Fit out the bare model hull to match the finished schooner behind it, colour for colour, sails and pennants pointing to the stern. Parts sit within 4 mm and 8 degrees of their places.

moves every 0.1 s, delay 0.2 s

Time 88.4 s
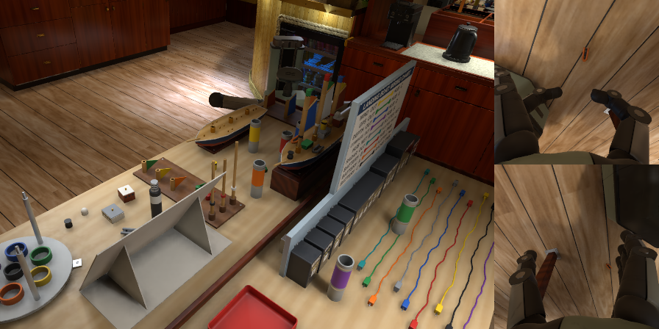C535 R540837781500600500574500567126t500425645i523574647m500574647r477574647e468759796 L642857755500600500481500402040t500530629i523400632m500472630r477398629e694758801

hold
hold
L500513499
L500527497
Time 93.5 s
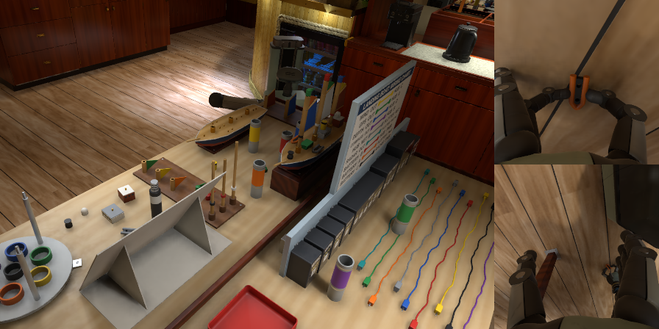C535 R540838781500600500574500567126t500425645i523574647m500574647r477574647e468759796 L641929745500600504476504403020t500522628i523403634m500484629r477402633e678806785

Li500507504m500510497r500507505
Li500507504m500510496
Li500507504
L500499500i500507504r500504502
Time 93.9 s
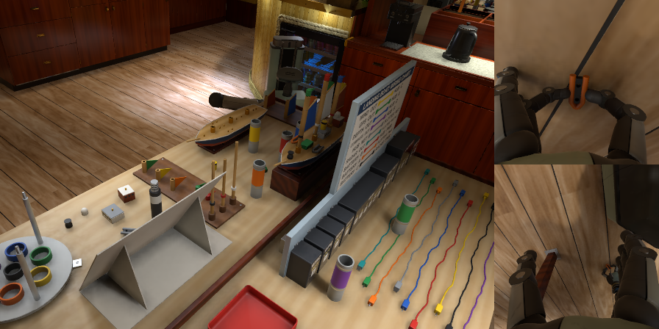C535 R540838781500600500574500567126t500425645i523574647m500574647r477574647e468759796 L641929745500600504476504403020t500521628i523411639m500484630r477408638e678806785

L500495500
L500489500i500507504r500505503
L500486500i500506503r500505503
L500486499
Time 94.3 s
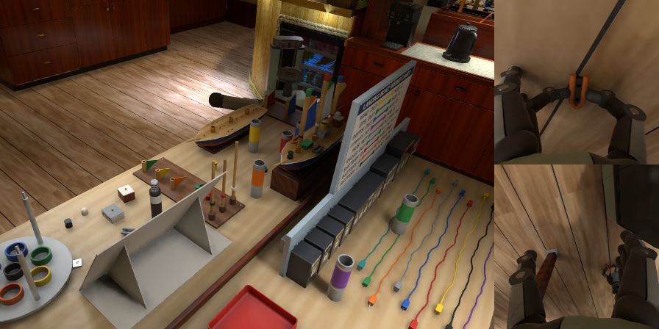C535 R540838781500600500574500567126t500425645i523574647m500574647r477574647e468759796 L641928745501600504477504403019t500521629i523416642m500484631r477413641e678805785

L500490500
hold
hold
hold
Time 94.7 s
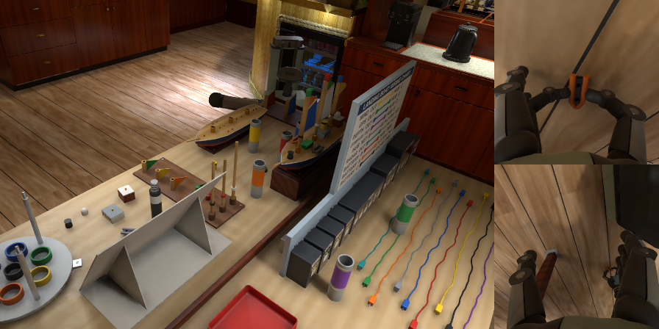C535 R540838781500600500574500567126t500425645i523574647m500574647r477574647e468759796 L641922745501600503476503403019t500521629i523421645m500484631r477417643e680802785

L499487500
L499474500
L500463501
L501458504
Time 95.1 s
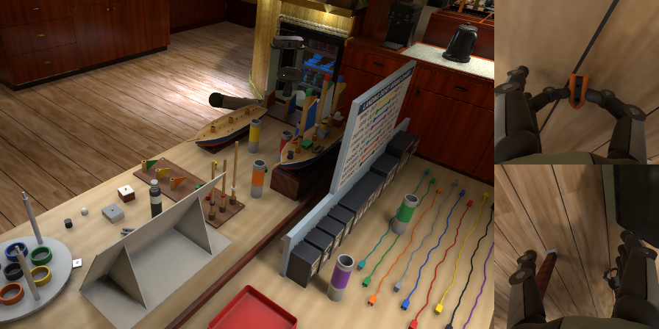C535 R540838781500600500574500567126t500425645i523574647m500574647r477574647e468759796 L641919745500600503476503403019t500521629i523421645m500484631r477418644e680801785

L500455505
L500454506
L500455508
L500455509
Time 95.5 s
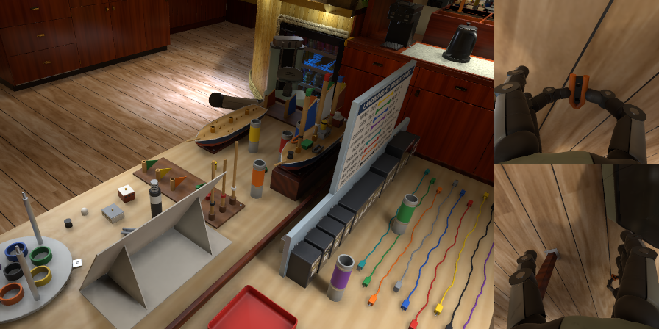C535 R540838781500600500574500567126t500425645i523574647m500574647r477574647e468759796 L641901747501600503476503403019t500521629i523421645m500484631r477418644e686789787

L500456510
L500455510
L500455509
L500455509
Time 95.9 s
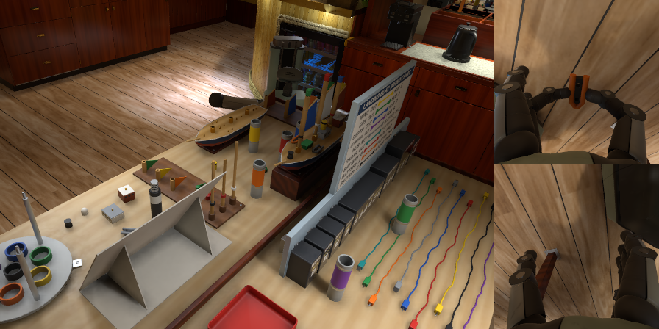C535 R540838781500600500574500567126t500425645i523574647m500574647r477574647e468759796 L641881751501600503476503403019t500521629i523421645m500484631r477418644e691778792

L501455510e502468513
L500456510e499464514
L500463508e499472512
L501472506e499479510
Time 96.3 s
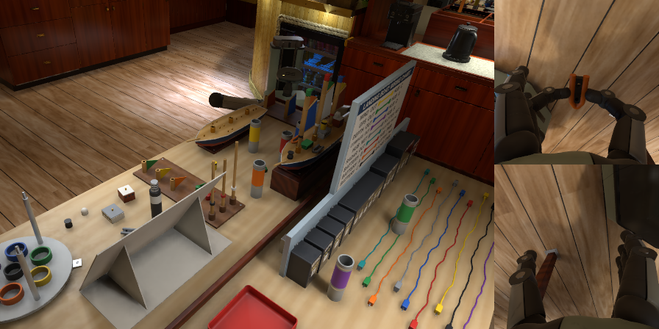C535 R540838781500600500574500567126t500425645i523574647m500574647r477574647e468759796 L641861755501600503476503403019t500521629i523421645m500484631r477418644e694766797

L500484504e498487506
L500494502
L500499500
hold
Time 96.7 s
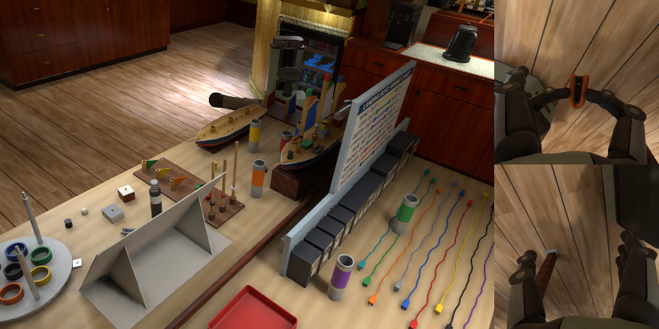C535 R540838781500600500574500567126t500425645i523574647m500574647r477574647e468759796 L641851757501600503476503403019t500521629i523421645m500484631r477418644e694756802

hold
R500497500 L500498500
R500494500e501496499 L500495500e500495500
R501491500e501491498 L500490501e500491500
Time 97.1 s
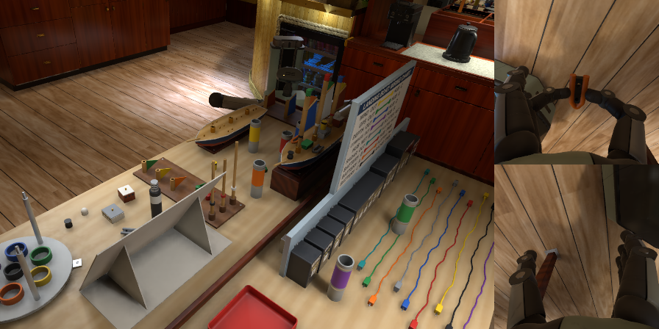C535 R540838781500600500574500567126t500425645i523574647m500574647r477574647e468759796 L641851757501600503476504403019t500521629i523421645m500484631r477418644e693756802

R501488501e501488498 L500487501e500488499
R500484501e500485499 L500485500e500486499
R500480501e500482500 L500481500e500482499
R500478500e500479500 L500478501e500479500
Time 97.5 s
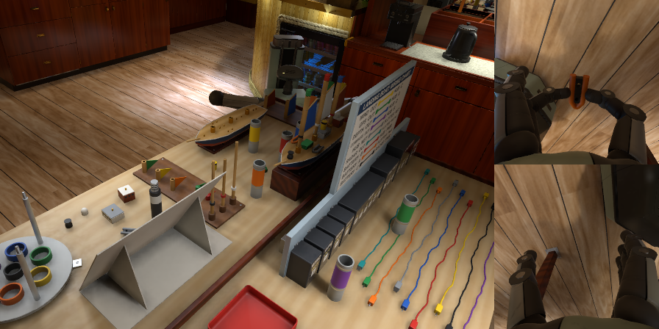C535 R540833781500600500574500567126t500425645i523574647m500574647r477574647e469756796 L641847757501600503476504403019t500521629i523421645m500484631r477418644e693752802

R500475500e500478500 L500475501e500478501
R500475500e500478500 L500474500e500478501
R500477501e501479500 L500476500e500479500
R500477501e501479500 L500477500i500501500m500511495e500479500
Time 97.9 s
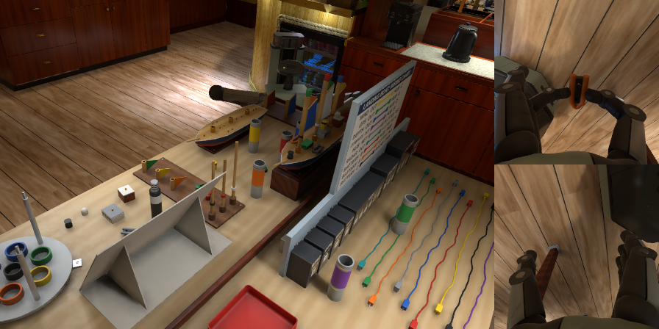C535 R540823781500600500574500567126t500425645i523574647m500574647r477574647e468747796 L641837757501600503476503403019t500521629i523421645m500484631r477418644e693743803

R500480501e501481499 L501480500e500481499
R500480500e501481499 L501481500e500481499
R501479500e501480499 L500480501e500481499
R501478501e501479499 L500478501e499479500
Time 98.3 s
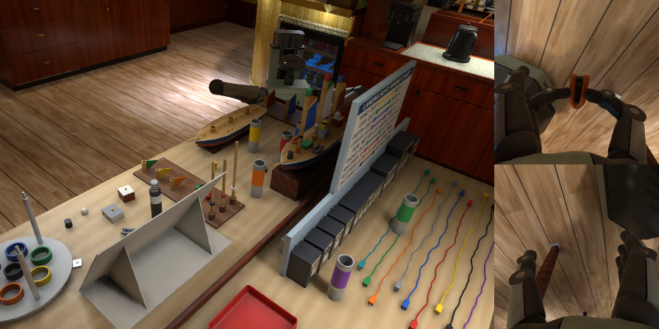C535 R540814781500600500574500567126t500425645i523574647m500574647r477574647e468738796 L641827757501600503476503403019t500521629i523423645m500484631r477418644e693734803

R500479501e500480499 L500479501e499480499
R500479501e500480499 L500479500e500480499
R500478500e500479499 L500477500e500479499
R500479501e501479499 L500478501e500479499
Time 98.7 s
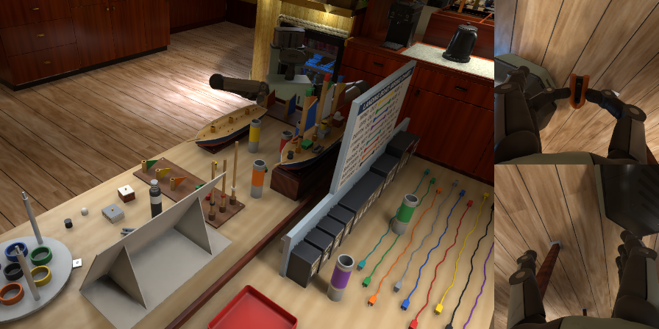C535 R540805781500600500574500567126t500425645i523574647m500574647r477574647e468729796 L641818757501600503476504403019t500521629i523423645m500484631r477418644e693725803

R500478501e501478499 L500478501e500479499
R500477501e501478500 L500477500e499478500
R500477500e501479500 L500478500e499479500
R500479500e501480499 L500480501e500481499
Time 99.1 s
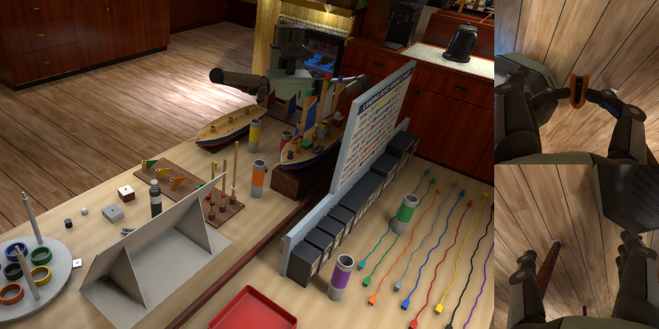C535 R540795781500600500574500567126t500425645i523574647m500574647r477574647e468719796 L641809757501600503476503403019t500521629i523423645m500484631r477418644e693715803

R501480501e501480498 L501480501e500481499
R501479501e501480499 L501478500e500480500
R500478501e500480500 L500478500e499480500
R500480501e500481499 L500480501e499481499
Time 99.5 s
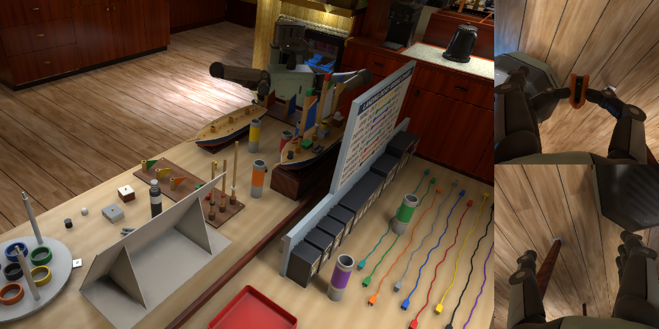C535 R540786781500600500574500567126t500425645i523574647m500574647r477574647e468710796 L641800757501600503476504403019t500521629i523423645m500484631r477418644e693706803

R500481500e501481498 L500481501e500481499
R500479500e501480499 L500480501e500481499
R500478501e501479500 L500479501e499480499
R500478501e501479499 L500478501e499480500
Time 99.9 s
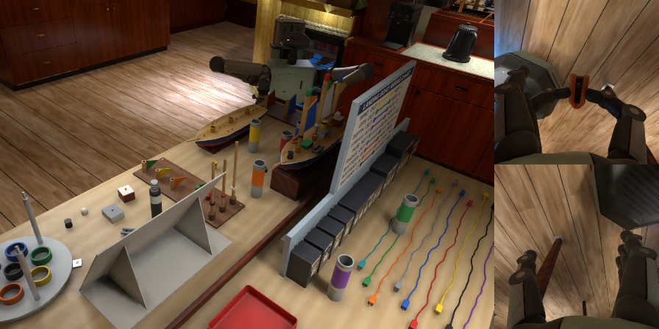C535 R540778781500600500574500567126t500425645i523574647m500574647r477574647e468701796 L641791757501600503476503403019t500521629i523423645m500484631r477418644e693697803

R500480501e501481499 L500480500e499481499
R501481501e501481499 L500481500e500482499
R501481501e501481499 L500480501e500481499
R500479501e501480499 L500479501e500480500
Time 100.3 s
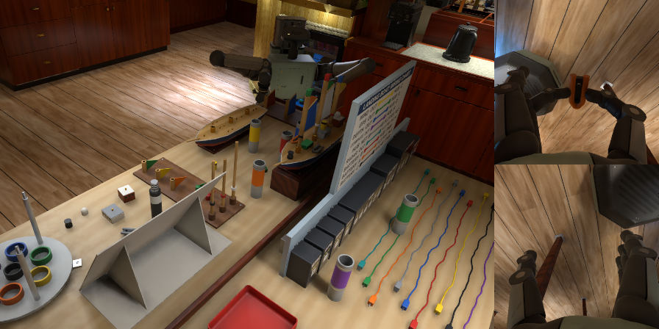C535 R540769781500600500574500567126t500425645i523574647m500574647r477574647e468692796 L641782757501600503476504403019t500521629i523423645m500484631r477418644e693688803

R500479501e500481499 L501479501e500480499
R500479501e500480499 L501479501e500480499
R500478501e501479499 L500478500e499479499
R500478501e501479499 L500478500t500494498m500511494e499480499
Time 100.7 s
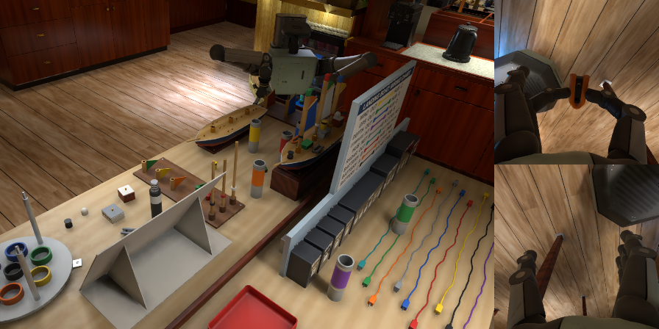C535 R540760781500600500574500567126t500425645i523574647m500574647r477574647e468684796 L641773757501600503476504403019t500521629i523422645m500484631r477418644e693680803

R500479500e501480499 L500479501e499480499
R501482500e501481498 L500482501e500482499
R501486501e501483497 L500486501e500484498
R500490501e501487498 L500490501e500488498
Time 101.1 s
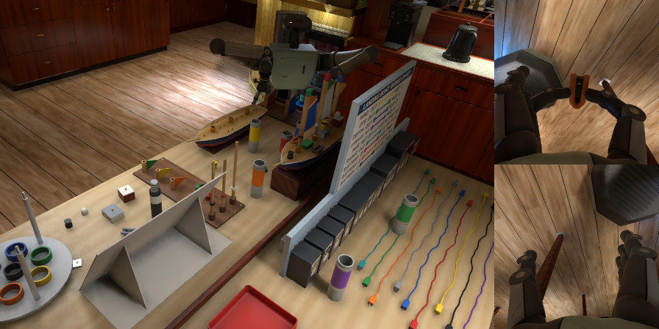C535 R540751781500600500574500567126t500425645i523574647m500574647r477574647e468675796 L641765757501600503476503403019t500522629i523422645m500485631r477418644e693671803

R500493501e500493499 L500493501e499493499
R500496501
hold
hold
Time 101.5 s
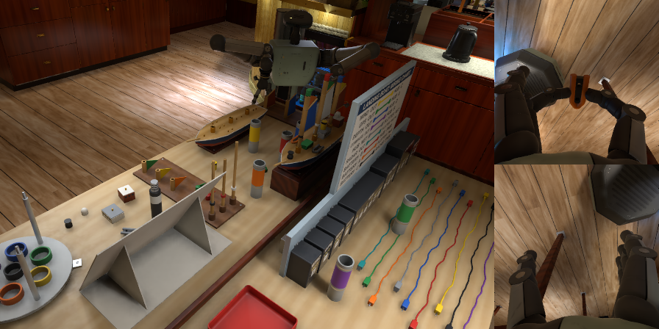C535 R540748781500600500574500567126t500425645i523574647m500574647r477574647e468669796 L641761757501600503476503403019t500522629i523422645m500485631r477418644e693665802

hold
R500498501 L501498501
R500496501e501497499 L501496501e500498499
R500492501e501493499 L500492501e500494499
R501489501e501489499 L500489501e499490499
R501486501e501487499 L500486501e499487499
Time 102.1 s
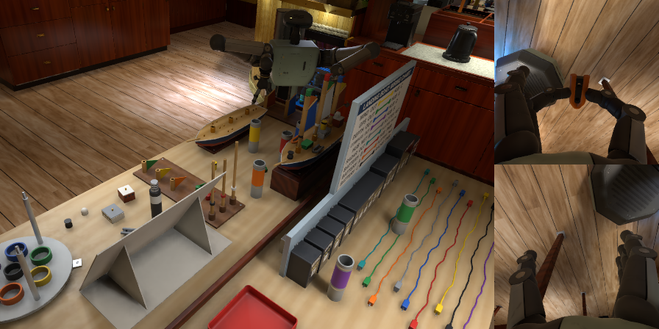C535 R540747781500600500574500567126t500425645i523574647m500574647r477574647e468668796 L641760757501600503476504403019t500522629i523422645m500485631r477418644e693665802

R500483501e501484499 L500483501e499484499
R500479501e500481499 L500479500e499481499
R500476501e501479500 L500476501e499479500
R500475501e501479500 L500475501e499479500
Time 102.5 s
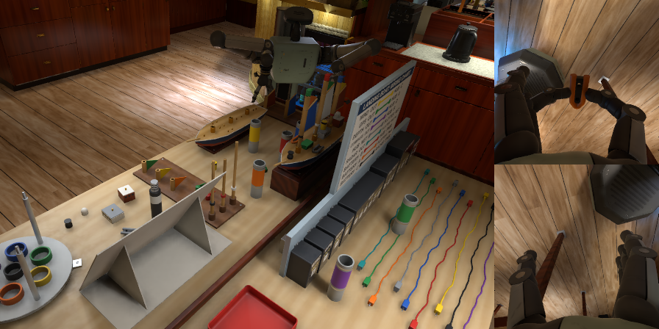C535 R540741781500600500574500567126t500425645i523574647m500574647r477574647e468663796 L641755757501600503476504403019t500522629i523422645m500485631r477418644e693659802

R500477501e501479499 L500476501e500479500
R501478501e501479499 L501478500e500479499
R501477501e501478499 L501478501e499479499
R500478501e501479499 L500478501e499479499
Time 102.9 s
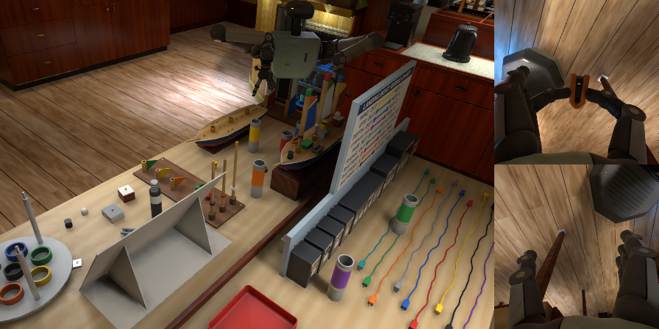C535 R540731781500600500574500567126t500425645i523574647m500574647r477574647e468653796 L641744757501600503476503403019t500522629i523422645m500485631r477418644e693649803

R500478501e501479499 L500478501e499479499
R500478501e501479499 L500478501e499480499
R501478501e501479499 L500477501e499480499
R501479501e501480499 L500479501e499480499
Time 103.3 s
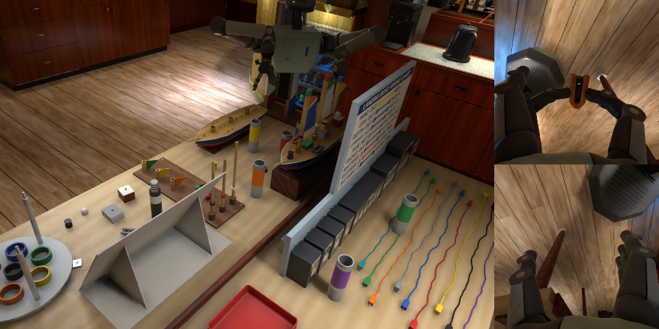C535 R540721781500600500574500567126t500425645i523574647m500574647r477574647e468644796 L641735757501600503476504403019t500522629i523422645m500485631r477418644e693640803

R500480501e501481499 L501480501e499481499
R500479501e501480499 L501479501e499480499
R500478501e501479499 L500478501e499480499
R501479501e501480499 L500479501e499481499
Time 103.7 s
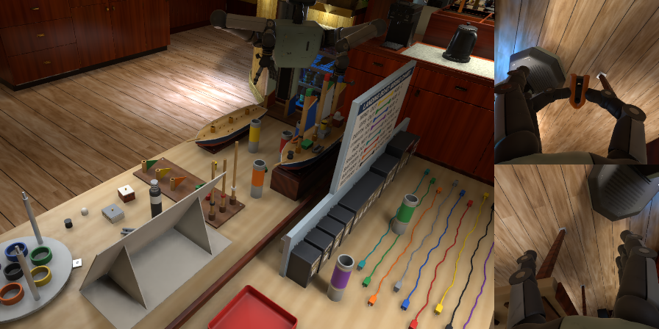C535 R540713781500600500574500567126t500425645i523574647m500574647r477574647e468635796 L641727757501600503476504403019t500522629i523422645m500485631r477418644e693631803

R500480501e501481499 L500481501e499482499
R500480501e501481499 L500480501e499481499
R500480501e501480499 L500480501e499481499
R501480501e501481499 L500480501e499481499
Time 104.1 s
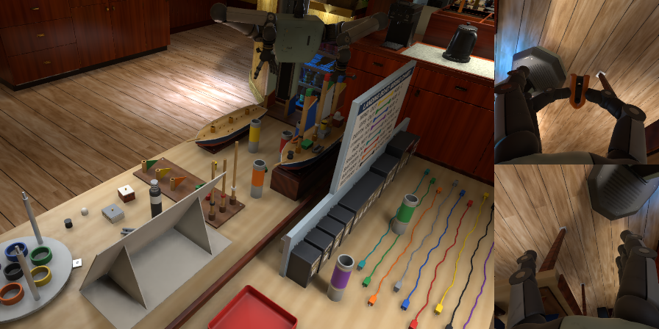C535 R540703781500600500574500567126t500425645i523574647m500574647r477574647e468626796 L641717757501600503476504403019t500522629i523422645m500485631r477418644e693622803

R501480501e501481499 L501480501e499482499
R500480501e501481499 L501479501e500481499
R500480501e501481498 L500480501e500481499
R500479502e501480499 L500479501e499480499
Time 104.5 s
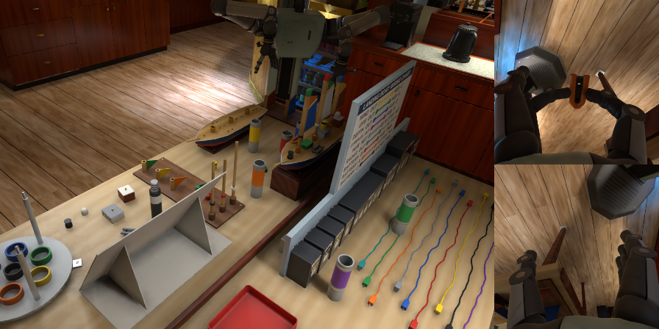C535 R540695780500600500574500567126t500425645i523574647m500574647r477574647e468618796 L641709757501600503476504403019t500522629i523422645m500485631r477418644e693614803

R500479502e501480499 L500480501e499480499
R501479501e501480499 L500479501e499480499
R501480501e501481498 L501480501e499482499
R500480501e501481499 L501479501e500481499
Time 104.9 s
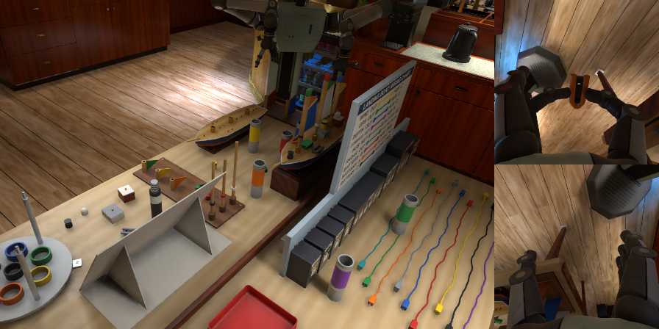C535 R540687781500600500574500567126t500425645i523574647m500574647r477574647e468609796 L641701757501600503476503403019t500522629i523422645m500485631r477418644e693605803

R500479501e501480499 L500480501e499481499
R501479501e501480499 L500480501e499481499
R501480501e501481498 L500480501e499482499
R500480501e501481499 L501479501e499481499
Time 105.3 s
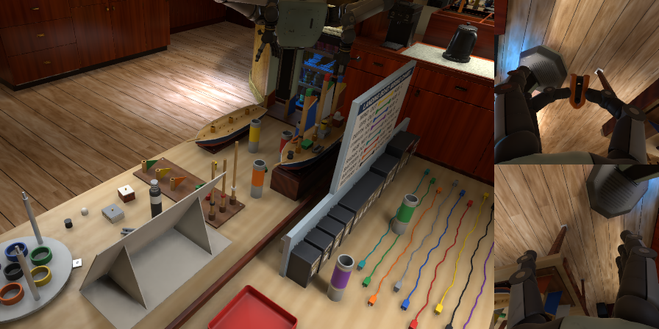C535 R540678780500600500574500567126t500425645i523574647m500574647r477574647e468600796 L641691757501600503476503403019t500522629i523422645m500485631r477418644e693596803

R500480501e501481499 L501480501e499481499
R500481502e501481499 L500481501e499482499
R500480502e501481499 L500480501e499482499
R501480501e501481498 L500480501e499481499
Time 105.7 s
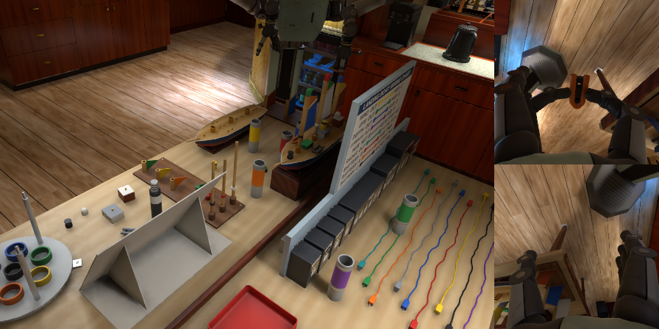C535 R540669780500600500574500567126t500425645i523574647m500574647r477574647e468592796 L641683757501600503476504403019t500522629i523422645m500485631r477418644e693588803

R501481501e501481498 L500481501e499481499
R500484501e501482498 L500484502e499483498
R500487501e501484497 L501487502e500486497
R500490502e501489497 L501490501e500490498
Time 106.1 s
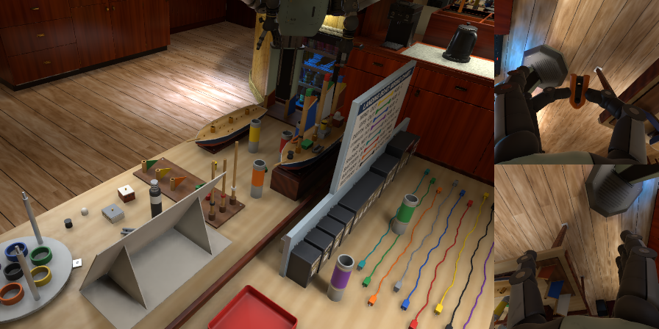C535 R540661780500600500574500567126t500425645i523574647m500574647r477574647e468583796 L641674757501600503476503403019t500522629i523422645m500485631r477418644e693579803

R501494502e501495499 L500494501e499495498
Le499499499
R500498501
hold
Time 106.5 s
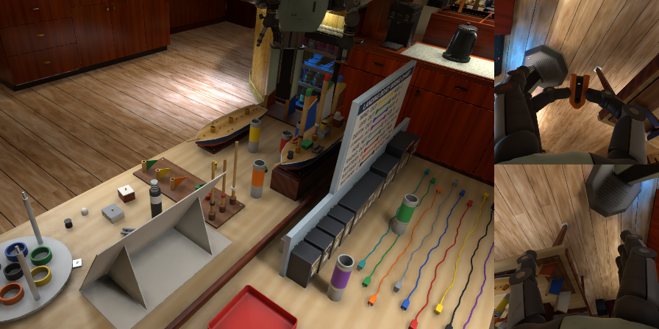C535 R540657781500600500574500567126t500425645i523574647m500574647r477574647e468578796 L641670757501600503476504403019t500522629i523422645m500485631r477418644e694575802

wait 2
B500498501
B501493504
R500499501 B502486508
B502479512
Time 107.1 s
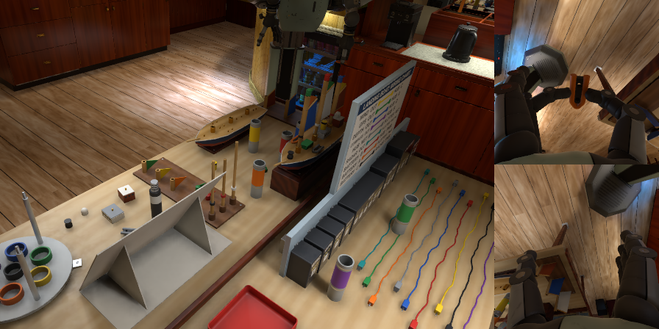C535 R540657781500600500574500567126t500425645i523574647m500574647r477574647e468578796 L641670757501600503476503403019t500522629i523422645m500485631r477418644e693575802

B503472516
B504466519
B505460522
B506455526
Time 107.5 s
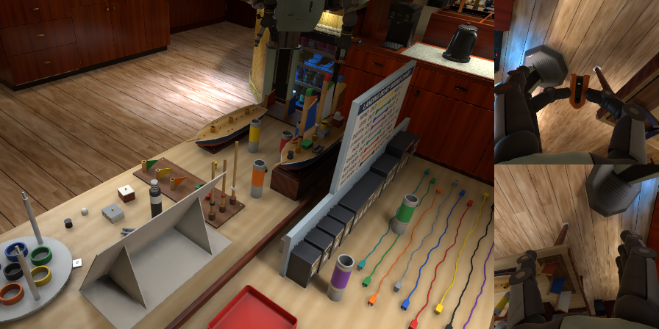C535 R535657777500600500572500569126t500425645i523574647m500574647r477574647e463578789 L637670757500600503480503402019t500522629i523422645m500485631r477418644e688575804

B506450529
B507445531
B508441533
B509438536
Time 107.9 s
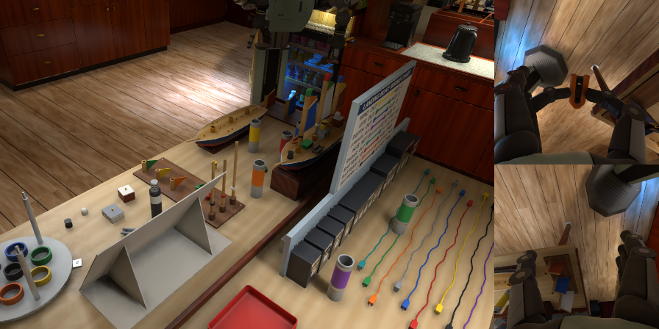C535 R524657768500600500566500575126t500425645i523574647m500574647r477574647e451578774 L627670756500600503487503401019t500522629i523422645m500485631r477418644e674575806

B509436538
B509433539
B509431539
B510430540
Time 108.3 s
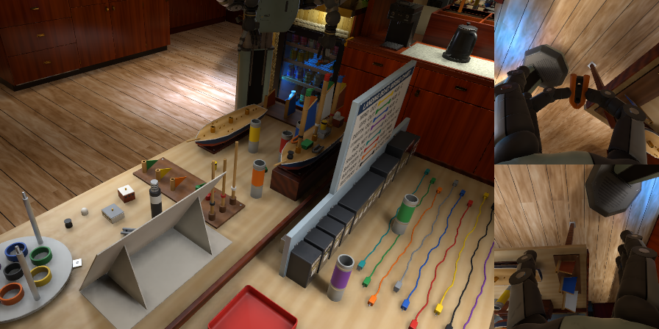C535 R510657753500600500558500581126t500425645i523574647m500574647r477574647e437578752 L614670752500600503498503400019t500522629i523422645m500485631r477418644e655575808

B510431540
B510430540
B509431539
B509432539
